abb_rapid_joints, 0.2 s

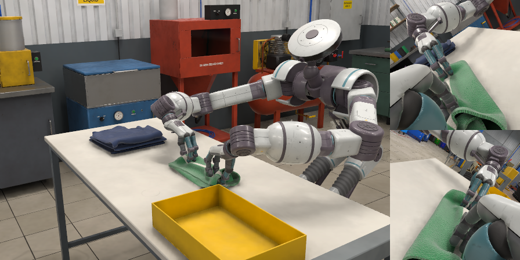R joints 110 35 -63 79 113 -69 -53, 847 -52 37, 0 26 -97, 3 97 26, 36, tips 21 29 153, 30 86 155, 6 84 155. L joints 117 42 -74 70 127 -75 -70, 863 178 37, -2 -25 -97, 3 97 -25, 37, tips 21 -29 153, 31 -85 155, 6 -87 155. Torso joints 240. Base. Camera 1756 1369 658, -53 -80 -29, -83 56 -1
T_ROB_R: MoveAbsJ [110.3,35.3,-63.4,78.5,113.1,-69.2,-53.4], vmax, fine, tool0;
T_ROB_R: g_MoveTo 35.7;
T_ROB_R: Set_thumb [21.5,28.8,153.1];
T_ROB_R: Set_index [29.5,86.0,155.0];
T_ROB_R: Set_middle [6.1,83.7,154.7];
T_ROB_L: MoveAbsJ [117.4,42.2,-74.0,70.0,127.5,-75.1,-69.8], vmax, fine, tool0;
T_ROB_L: g_MoveTo 37.0;
T_ROB_L: Set_thumb [21.2,-28.9,153.2];
T_ROB_L: Set_index [31.0,-85.5,155.1];
T_ROB_L: Set_middle [5.5,-87.2,155.2];
Set_torso [240.5];
Set_base [0.0,0.0,0.0];

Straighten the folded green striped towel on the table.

T_ROB_R: MoveAbsJ [111.2,35.5,-64.0,78.8,112.3,-70.0,-52.6], vmax, fine, tool0;
T_ROB_R: g_MoveTo 52.8;
T_ROB_R: Set_thumb [21.5,21.7,153.0];
T_ROB_R: Set_index [30.0,94.0,154.4];
T_ROB_R: Set_middle [6.1,93.9,154.6];
T_ROB_L: MoveAbsJ [118.2,42.4,-74.5,70.4,126.5,-75.4,-69.2], vmax, fine, tool0;
T_ROB_L: g_MoveTo 53.0;
T_ROB_L: Set_thumb [21.2,-22.4,153.2];
T_ROB_L: Set_index [28.9,-96.7,153.5];
T_ROB_L: Set_middle [6.2,-93.7,154.0];
Set_base [-0.1,0.0,0.0];
